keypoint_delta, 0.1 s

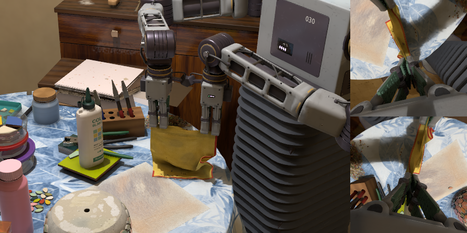R -21 741 1267, 1 100 1, -21 2 -98, 2. L 122 741 1239, 0 100 -1, 20 1 98, 3. Camera 1659, 2 50 87, 100 -3 0

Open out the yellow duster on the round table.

R494469471499499496501499504 L494467473502501503500501494
